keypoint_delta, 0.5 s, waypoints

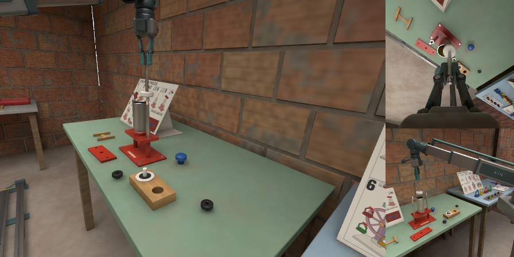R -169 -13 737, 1 100 0, 99 -1 -12, 11. Base. Camera 353, 2 30 95, 100 -5 0

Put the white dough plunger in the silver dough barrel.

R475509492510500500489500503 B500500500
